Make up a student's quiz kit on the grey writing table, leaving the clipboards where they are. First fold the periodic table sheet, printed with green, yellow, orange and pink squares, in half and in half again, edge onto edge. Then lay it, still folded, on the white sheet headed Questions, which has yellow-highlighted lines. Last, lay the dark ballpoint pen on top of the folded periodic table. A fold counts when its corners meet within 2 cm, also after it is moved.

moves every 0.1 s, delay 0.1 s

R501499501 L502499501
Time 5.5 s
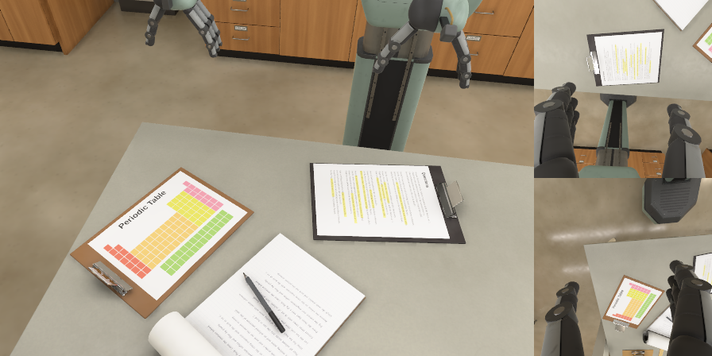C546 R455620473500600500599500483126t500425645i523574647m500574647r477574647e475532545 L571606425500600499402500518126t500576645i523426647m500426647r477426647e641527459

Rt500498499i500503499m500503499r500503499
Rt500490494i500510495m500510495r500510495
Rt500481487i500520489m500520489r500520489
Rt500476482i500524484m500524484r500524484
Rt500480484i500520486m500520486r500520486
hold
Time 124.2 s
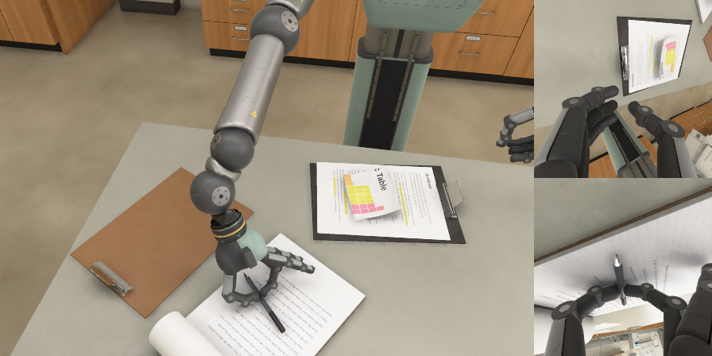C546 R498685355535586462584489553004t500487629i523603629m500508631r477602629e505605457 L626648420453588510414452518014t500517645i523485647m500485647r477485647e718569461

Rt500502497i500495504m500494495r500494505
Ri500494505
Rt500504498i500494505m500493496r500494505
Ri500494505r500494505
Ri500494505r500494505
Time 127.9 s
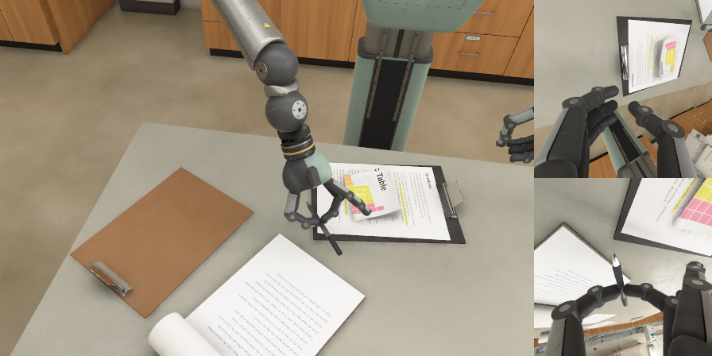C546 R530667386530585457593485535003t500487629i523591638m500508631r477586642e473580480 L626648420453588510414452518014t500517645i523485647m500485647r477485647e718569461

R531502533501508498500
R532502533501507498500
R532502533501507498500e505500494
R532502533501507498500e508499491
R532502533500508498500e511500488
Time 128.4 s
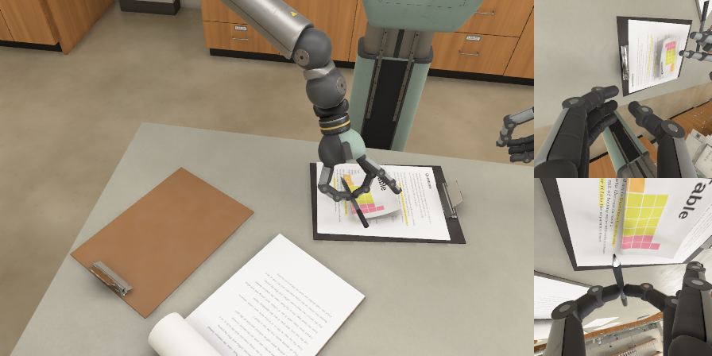C546 R547668404527584454596480520003t500487629i523591638m500508631r477586642e472582481 L626648420453588510414452518014t500517645i523485647m500485647r477485647e718569461

R531502532500508498500e515499485
R529501530501507498500
R521501523501505499500
R514500515500503499500
R507500508
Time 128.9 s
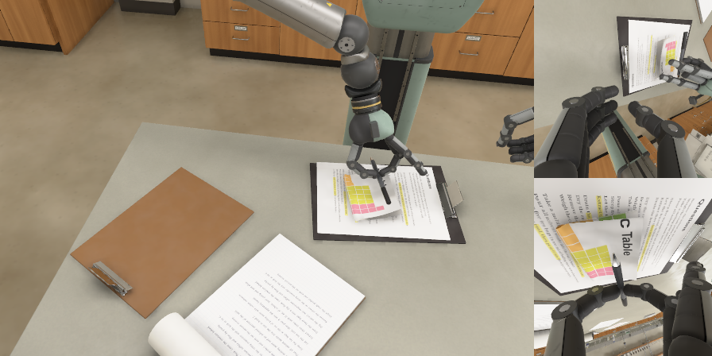C546 R563669419524584451597477507003t500487629i523591638m500508631r477586642e479581473 L626648420453588510414452518014t500517645i523485647m500485647r477485647e718569461

hold
hold
hold
hold
R499499501500501500500
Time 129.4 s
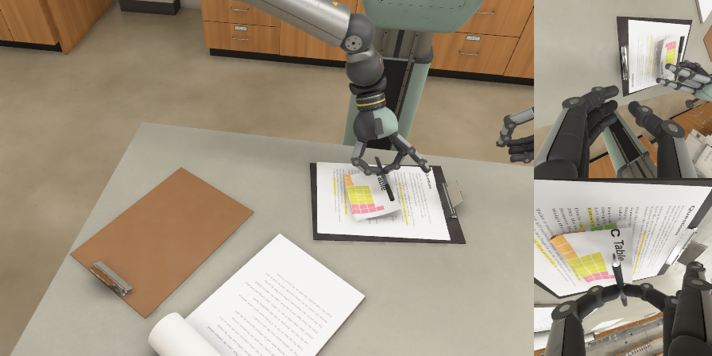C546 R565670421524584450597476506003t500487629i523591638m500508631r477586642e480581472 L626648420453588510414452518014t500517645i523485647m500485647r477485647e718569461

R499501501
R500504501
R500509501
R500514500
R500517500
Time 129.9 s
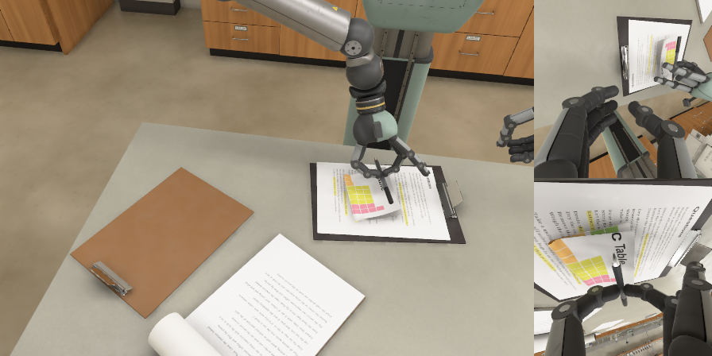C546 R565673420523584450597476506003t500487629i523591638m500508631r477586642e481582472 L626648420453588510414452518014t500517645i523485647m500485647r477485647e718569461

R500517500501501500500
R499515500
R499512501500500500500
R499509501
R499508501e501504499
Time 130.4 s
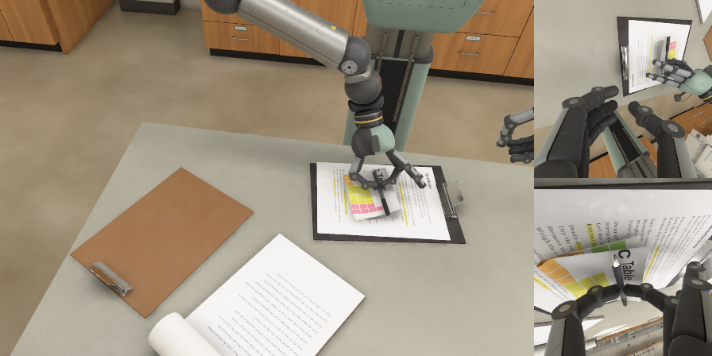C546 R565681420523584451597476505003t500487629i523591638m500508631r477586642e481589471 L626648420453588510414452518014t500517645i523485647m500485647r477485647e718569461

R500506501
R500504501
hold
hold
hold
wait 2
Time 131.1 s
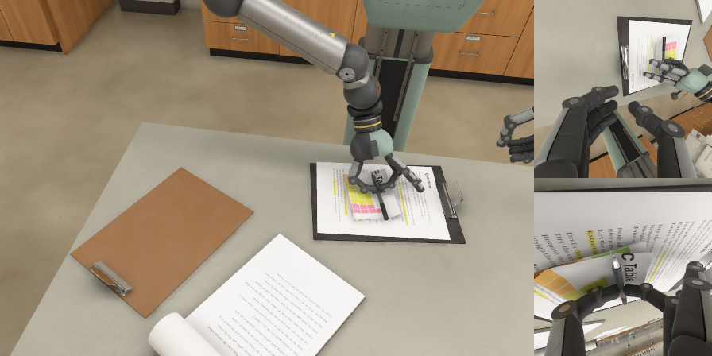C546 R565684420523584451597476505003t500487629i523591638m500508631r477586642e482590470 L626648420453588510414452518014t500517645i523485647m500485647r477485647e718569461

R499500500
R499500499
hold
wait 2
R499499503
R499500505
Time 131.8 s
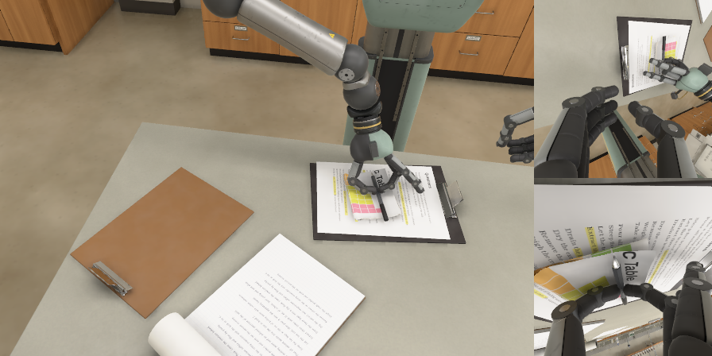C546 R565684419523584451597476505003t500487629i523591638m500508631r477586642e482590470 L626648420453588510414452518014t500517645i523485647m500485647r477485647e718569461

R499501506
R499502505
hold
hold
R500499501
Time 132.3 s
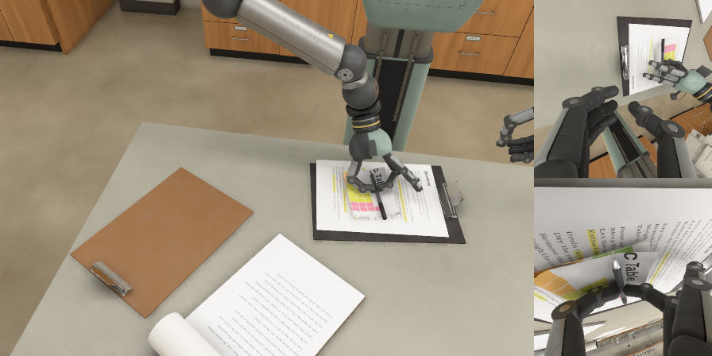C546 R565685421523584451597476505003t500487629i523591638m500508631r477586642e481591471 L626648420453588510414452518014t500517645i523485647m500485647r477485647e718569461

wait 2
R500496501
R500492501
R500488502
R501486504
R504489506
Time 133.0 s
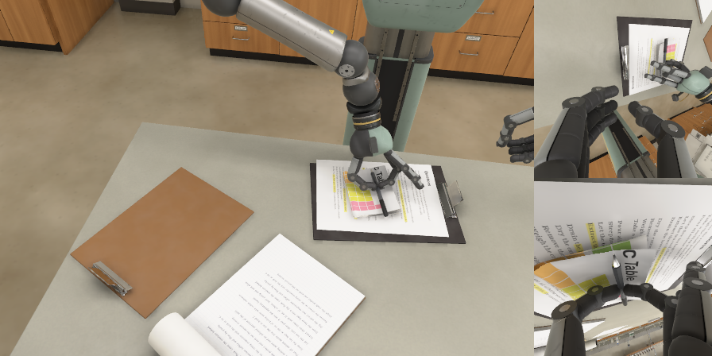C546 R565682421523584451597476505003t500487629i523591638m500508631r477586642e481589471 L626648420453588510414452518014t500517645i523485647m500485647r477485647e718569461

R505494508
R505501508
R503506506
R501510503e503505497
R500510501
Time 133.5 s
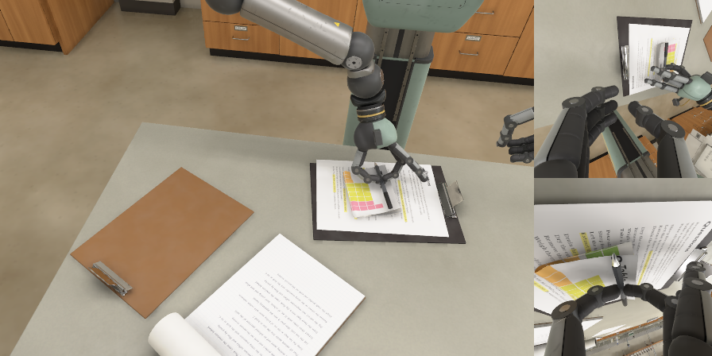C546 R567680424523584451597476505003t500487629i523591638m500508631r477586642e482589470 L626648420453588510414452518014t500517645i523485647m500485647r477485647e718569461

R500508501
R499506502
hold
hold
hold
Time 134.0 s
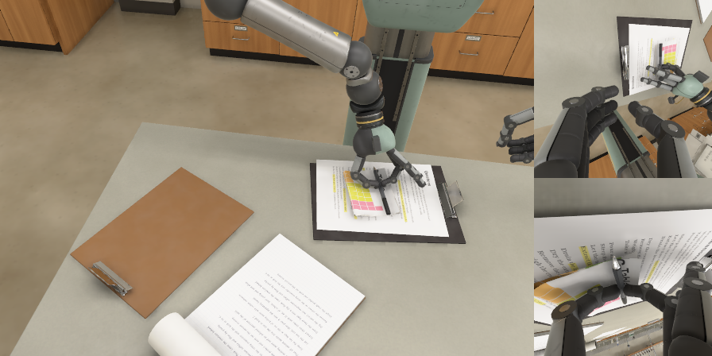C546 R567685424523584451597476505003t500487629i523591638m500508631r477586642e483591469 L626648420453588510414452518014t500517645i523485647m500485647r477485647e718569461

Rt500503498i500501499m500495497r500502499
R500498502t500498499i500504497m500502498r500508495
Rt500492501i500508494m500510499r500510493
R500498502t500490500m500513500r500508494
R500498503r500505496
R499497503i500504496r500504497
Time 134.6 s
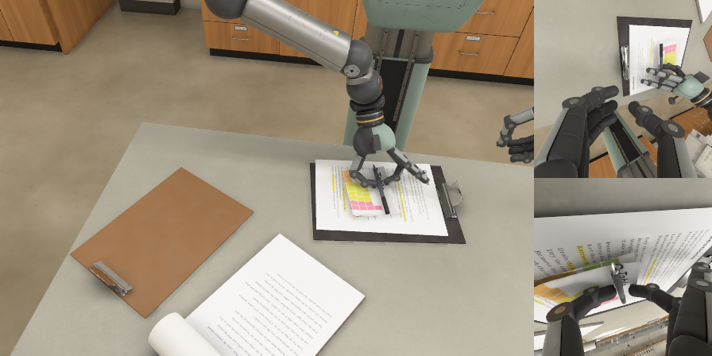C546 R567684425523584451597476505019t500481629i523597634m500517631r477594637e483591469 L626648420453588510414452518014t500517645i523485647m500485647r477485647e718569461

Ri500504496
R499498502t500499500r500504497
R500495502r500504496
R500491501i500504496r500504496
R499486501t500496500m500504500
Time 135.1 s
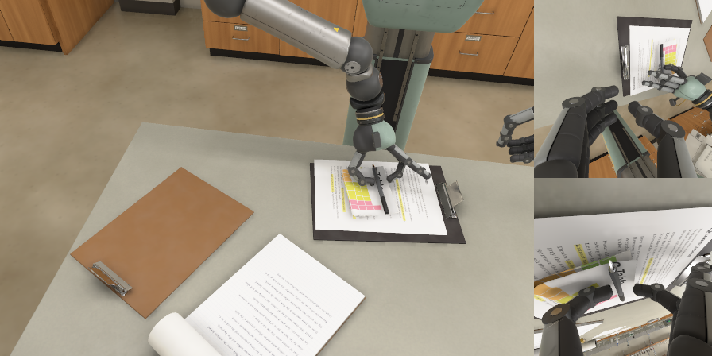C546 R567682425523584451597476505026t500477629i523597634m500521631r477598633e482590470 L626648420453588510414452518014t500517645i523485647m500485647r477485647e718569461

R498481501t500493500m500507499r500507494
R495475502t500490500m500510499
R489471502t500491501i500504497m500509501e491479510
R483467503r500502498e485476517
R478464503e481477523
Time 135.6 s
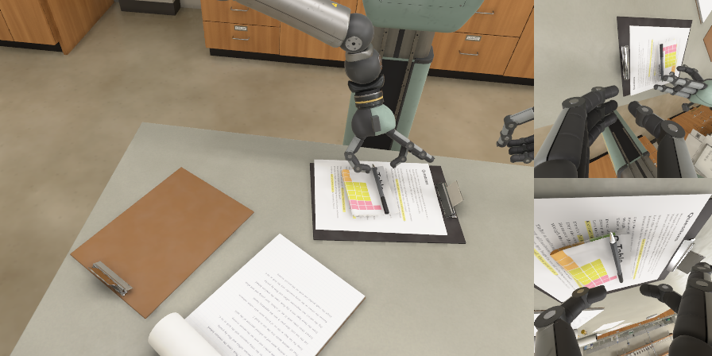C546 R564670426523584451597476505045t500468629i523598634m500531631r477603628e480582472 L626648420453588510414452518014t500517645i523485647m500485647r477485647e718569461

R476464504t500498501i500504496
R477466503
R483474502i500504497
R489483502
R496491501
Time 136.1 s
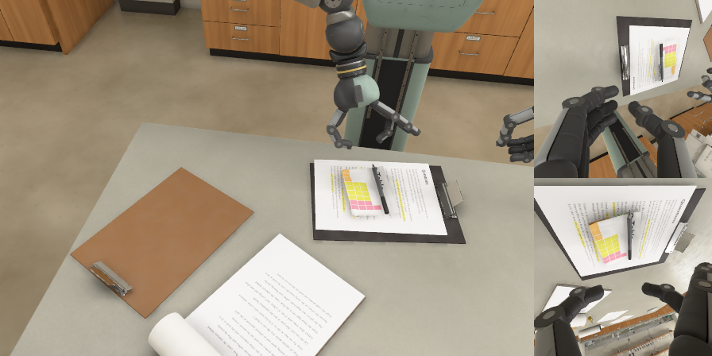C546 R553653427523584451597476505050t500465630i523600631m500532632r477603629e470573486 L626648420453588510414452518014t500517645i523485647m500485647r477485647e718569461

Ri500501499
R500500501
hold
hold
hold
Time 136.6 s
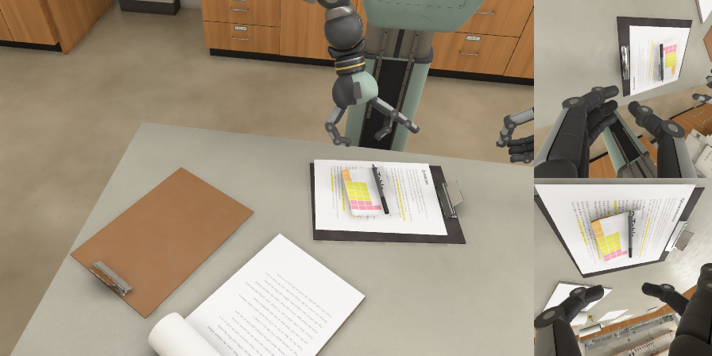C546 R552652427523584451597476505049t500466630i523602629m500532632r477603629e469572487 L626648420453588510414452518014t500517645i523485647m500485647r477485647e718569461

hold
hold
hold
hold
hold
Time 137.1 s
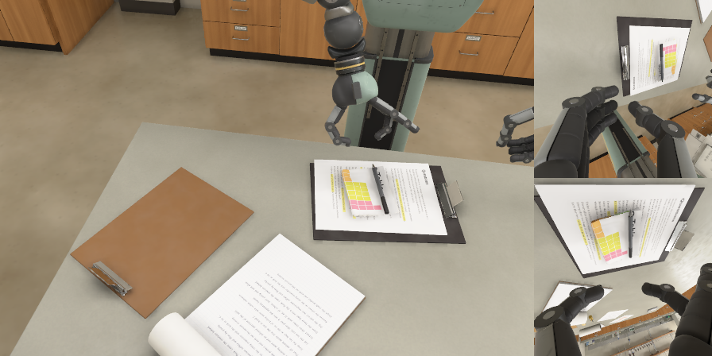C546 R552652427523584451597476505049t500466630i523602629m500532632r477603629e469572487 L626648420453588510414452518014t500517645i523485647m500485647r477485647e718569461

done
